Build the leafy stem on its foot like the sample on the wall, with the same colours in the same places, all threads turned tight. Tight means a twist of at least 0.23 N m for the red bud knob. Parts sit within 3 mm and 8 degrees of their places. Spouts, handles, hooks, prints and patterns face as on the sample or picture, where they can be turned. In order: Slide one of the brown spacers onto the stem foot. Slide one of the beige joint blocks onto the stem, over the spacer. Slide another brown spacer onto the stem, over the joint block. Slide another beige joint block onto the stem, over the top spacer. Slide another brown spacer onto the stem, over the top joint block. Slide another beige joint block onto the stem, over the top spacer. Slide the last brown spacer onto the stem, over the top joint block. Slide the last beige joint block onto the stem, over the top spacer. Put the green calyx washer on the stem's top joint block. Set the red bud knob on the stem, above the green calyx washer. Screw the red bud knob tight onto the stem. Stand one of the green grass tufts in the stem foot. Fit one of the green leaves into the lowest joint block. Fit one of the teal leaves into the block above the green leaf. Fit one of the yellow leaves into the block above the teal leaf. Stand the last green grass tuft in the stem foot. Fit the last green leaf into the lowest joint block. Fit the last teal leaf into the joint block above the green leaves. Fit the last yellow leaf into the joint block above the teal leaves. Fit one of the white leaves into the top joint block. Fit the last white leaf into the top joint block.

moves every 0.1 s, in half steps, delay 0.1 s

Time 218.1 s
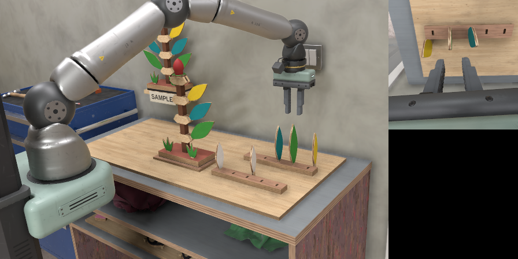C520 R566606555500600500421500561026e483522533

R494504489
hold
hold
hold
hold
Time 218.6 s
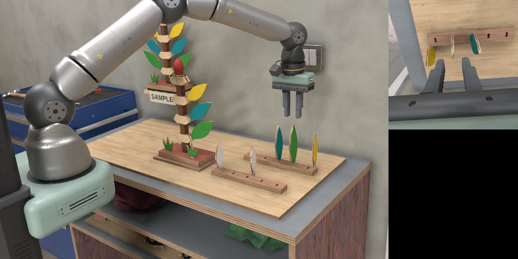C520 R565607552499600500423500564026e482519532

R502522500498502498500
R502544502
R500564502500502500500
R500570500
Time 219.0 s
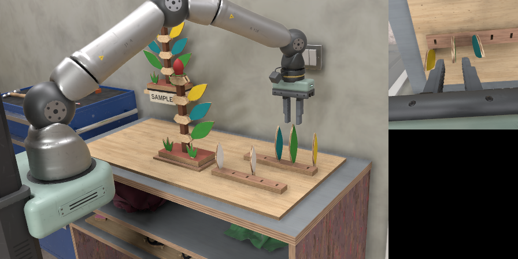C520 R565613552500600499424501565026e483521533

R500560500
R500540500
R500518498
R500506498
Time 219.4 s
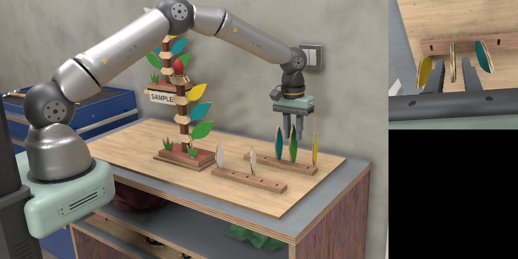C520 R565624552500600499424500565026e486527534

hold
hold
R500500500500500500474
hold
hold
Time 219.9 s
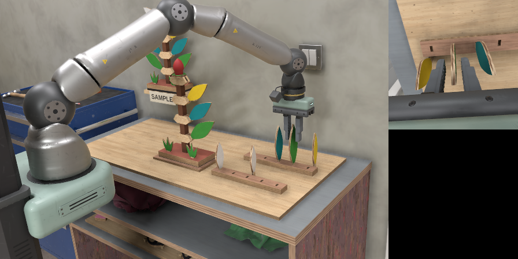C520 R565625552500600499424500565008e486527534

hold
R500490500
R500470500
R494446497
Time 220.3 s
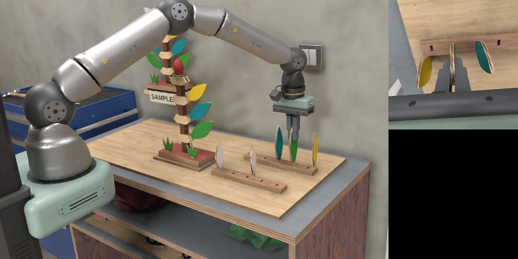C520 R565623552500600499424500565004e486527534

R485426494500496500500
R466418485498492500500
R444420475496488503500
R431424469496484503500
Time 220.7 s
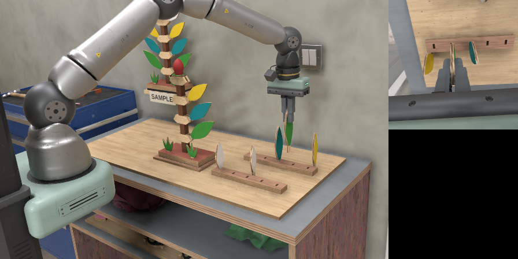C520 R559607550500600499421501562004e480516531

R427426466498484502500
R425428468498482502500
R420430473497480505500e426434476
R414434478495478505500
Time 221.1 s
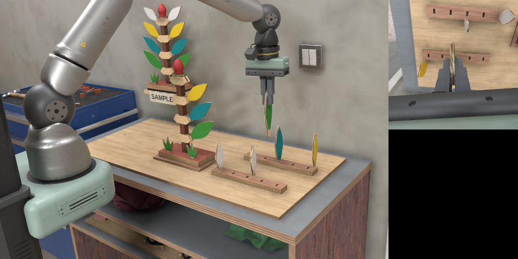C520 R543591543499600497414501551004e465498525

R411438486494476503500
R406446495494472503500
R402456508494470503500
R401464518494468503500
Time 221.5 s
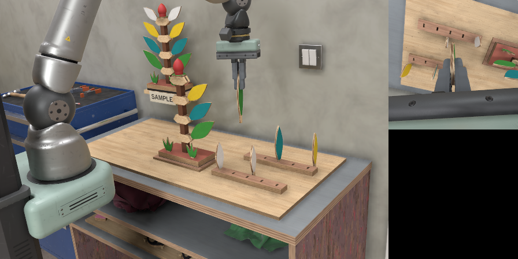C520 R526580540499600494407501536004e448485519

R399472526492466503500
R400482536492464503500
R403490544492462501500
R406496547494462501500
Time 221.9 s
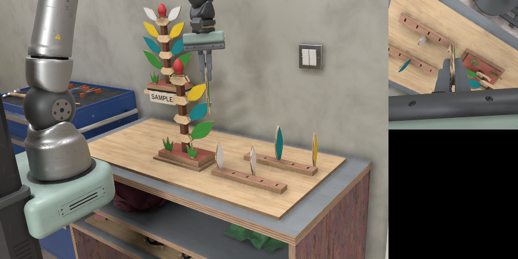C520 R501573547500599488400501507004e432478512

R406498549494464501500
R408500551492464501500
R411504555490464499500
R417510558490466497500
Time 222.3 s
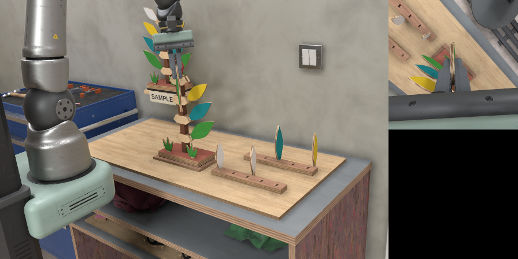C520 R480573558505598483402501478004e423476508

R423518559485466496500
R432524562483468494500
R443530567481470491500
R451536565478472489500
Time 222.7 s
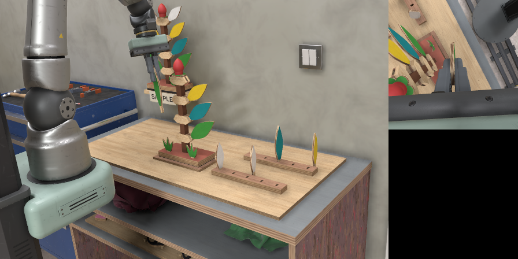C520 R464577571514595473411501454004e421477514

R461542568478476487500
R471548569477478483500
R479550568475480481500
R485552567475482479500
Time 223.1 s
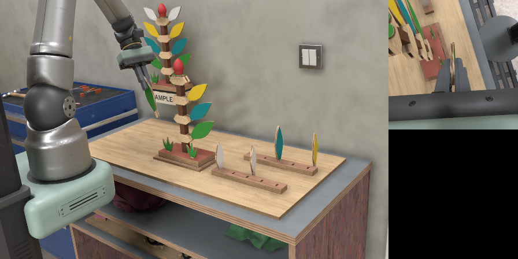C520 R457585584529588462420500440004e422484534

R493554568475482477500
R495556567477484477500
R495556567476486475500e467588597
R504558558479486477500
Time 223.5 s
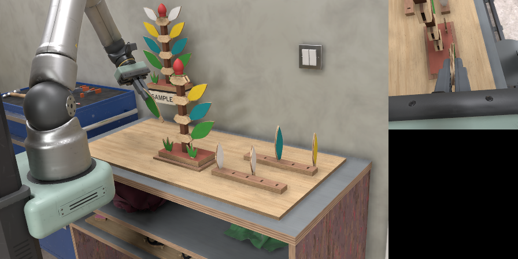C520 R455599601550571450429500429004e420499557

R516562540481486478500
R526554515488490486500
R527538494495496493500
R522520485
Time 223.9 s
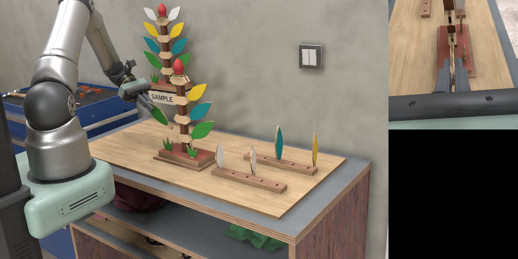C520 R457610609562557447435500424004e415517572

R511508490
hold
hold
R507506493
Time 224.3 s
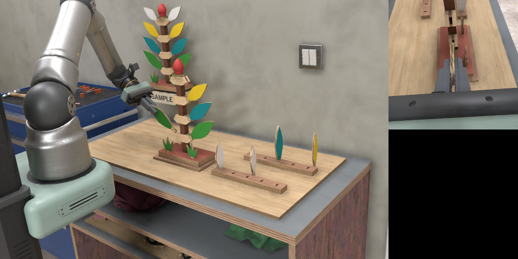C520 R460613607563556447435501424004e416518573

R514512488
R516514486
R512510488
hold
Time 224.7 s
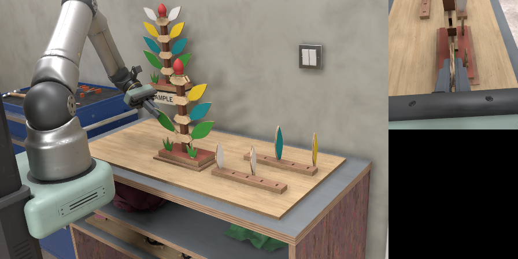C520 R463615605563556447435501424004e417518573

R503504495
R504504497
hold
hold
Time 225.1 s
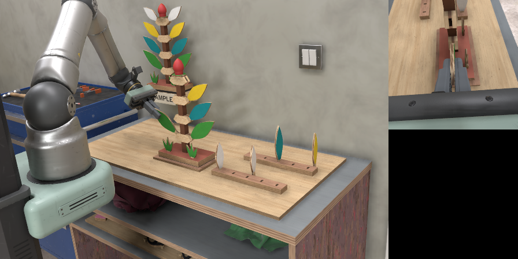C520 R463615604563556447435501424004e417518573

R505506495
R511508490
R512510488
R511510490
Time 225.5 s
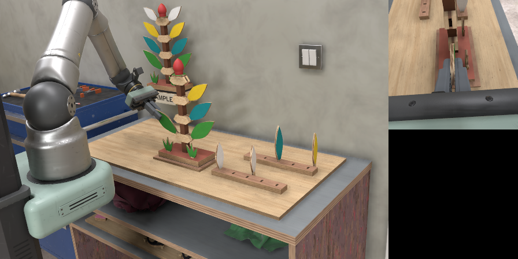C520 R464616604563556447435501424004e417518573

R509508493
R507508493
R507506493
hold
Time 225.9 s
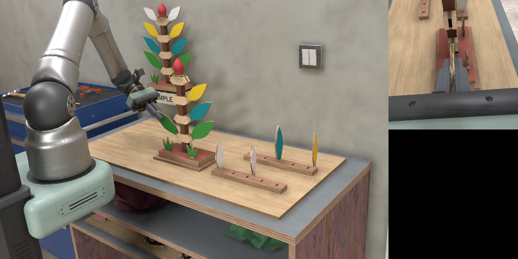C520 R465617603563556447435501424004e418518573

hold
R505506495500500502538
hold
hold
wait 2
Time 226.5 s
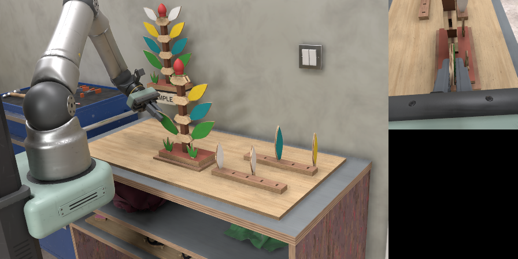C520 R465617602563556447435501424023e418518573

hold
R496498503
R486488512
R471474524
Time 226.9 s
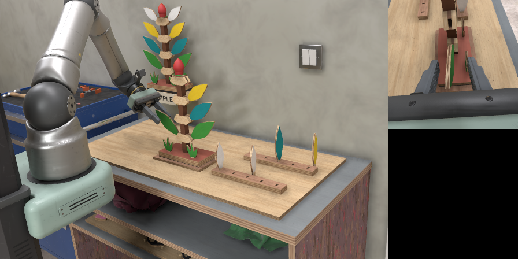C520 R466617602563557447435500424042e418518573

R455454537
R453438541500504500500
R479422521503512504500
R510410497505520505500
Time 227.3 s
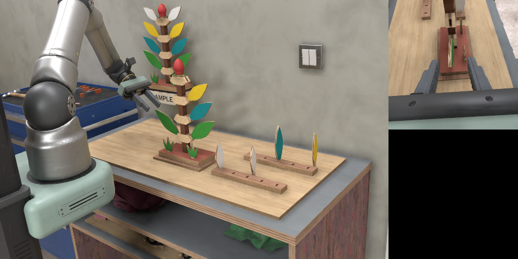C520 R457608609562557446434501424042e415516572

R530404482507524507500
R531406479507524507500
R533406477507524505500
R535408477509524505500
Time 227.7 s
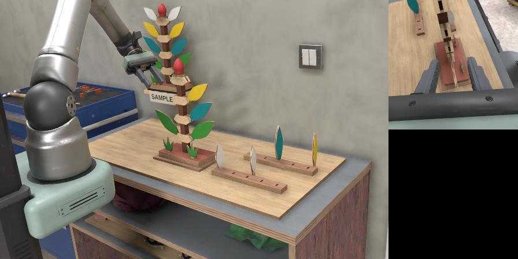C520 R462585606548563439422500438042e419506564

R543412476509526507500
R549418473511526509500
R556428468515528508500
R564436463517528508500
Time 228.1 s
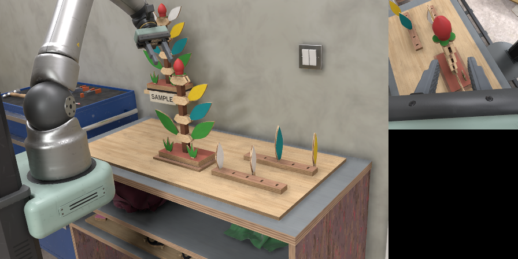C520 R472566600532571437411500454042e426499556

R571450462517530506500
R575462461519530505500
R579474459521528505500
R583482456523526505500
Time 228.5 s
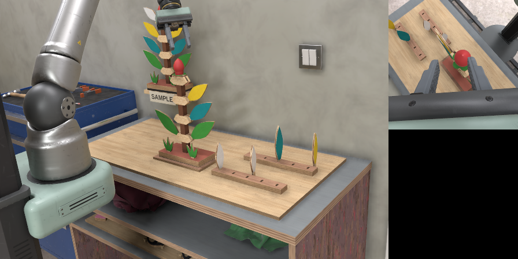C520 R488556592515581443403501476042e434495548

R587494458523526505500
R589502457523528503500
R589506457524528501500
R587512460524526499500
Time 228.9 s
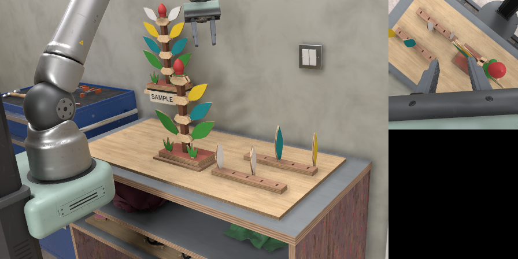C520 R507555582501590457400500497042e444495542

R585522460524526499500
R584532462524528497500
R582544462522530495500
R576556465520530495500
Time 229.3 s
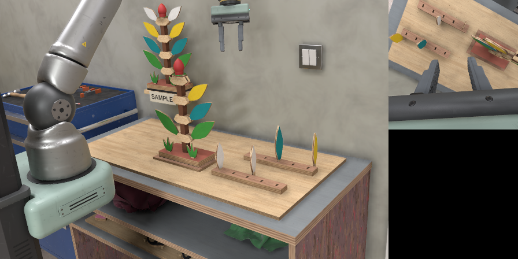C520 R526560573496596474402500518042e455496536

R571568470518528496500
R563576471515528494500
R553584476513526494500
R546590480513526494500
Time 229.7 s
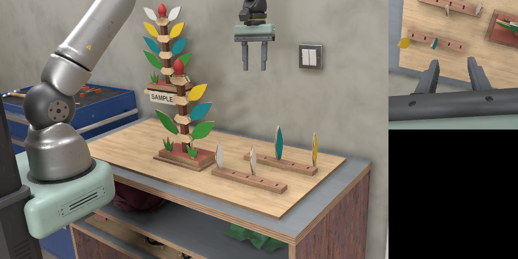C520 R541576566495599487408500540042e464501533

R542594480511524494500
R540594482509524495500
R538594485507522493500
R534588485507522493500
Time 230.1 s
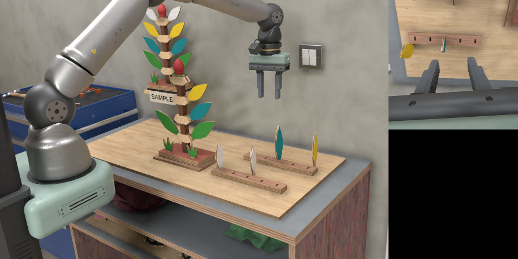C520 R549594563496600495416499554042e472508532

R525568489505516495500
R517544492504510497500
R510520497502506498500
hold
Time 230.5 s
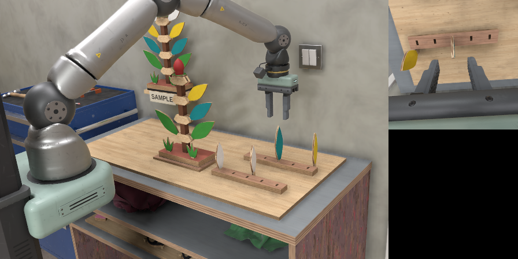C520 R556610560500600500424500565042e478514532

hold
hold
R498522500500498500483
R498544502
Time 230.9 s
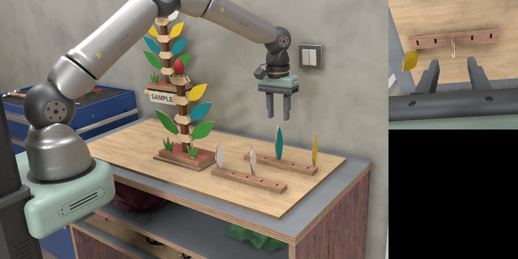C520 R556610560500600500424500565042e478514532

R500562502e512528514
R500568500
R498560500
R500542498
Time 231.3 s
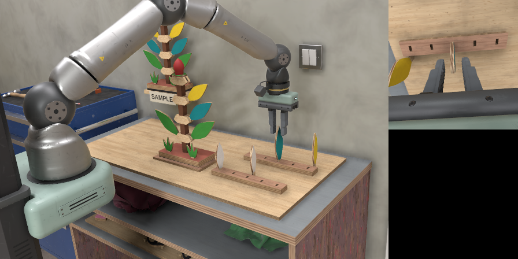C520 R556624560500600500424500565025e481520535

R500520500
hold
hold
hold
R500500500500500500475
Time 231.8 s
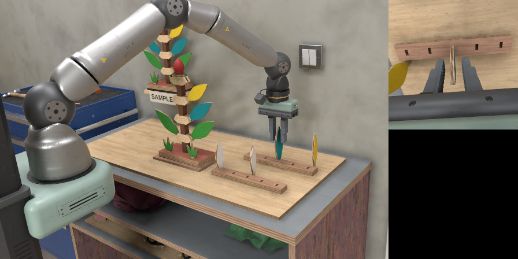C520 R556628560500600500424500565025e482523535

hold
hold
hold
R500496500
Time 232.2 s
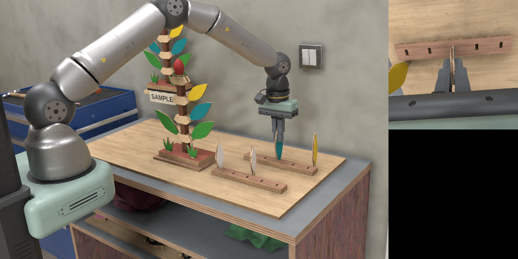C520 R555628560500600500424500565004e482523535

R500480500
R498462500500498500500
R487444508498494502500
R472436520495488505500
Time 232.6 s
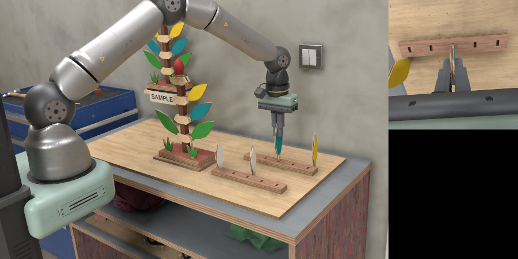C520 R555622560500600500423500564004e481520535

R454450533489478508500
R439468543485472510500
R436480547483470510500
R436482547483470508500
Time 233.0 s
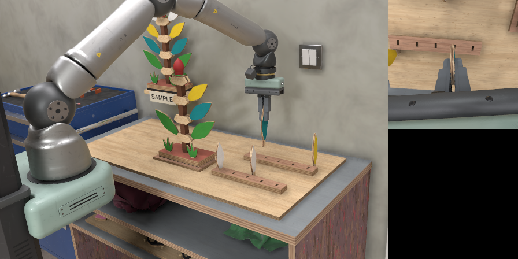C520 R544612568495599491413500549004e475515538

R436482545481470509500
R436482545481470509500
R438482545483468506500
R438480545482468504500
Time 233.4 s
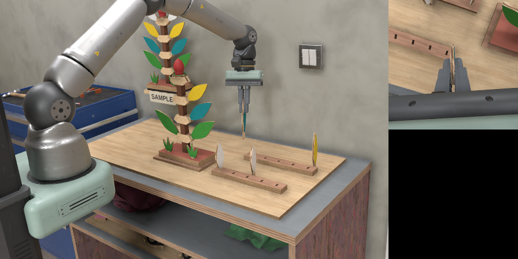C520 R532609577493597477405500531004e467514546

R438480545480470503500
R438480547480470503500
R440482547480470503500
R440480547482470500500
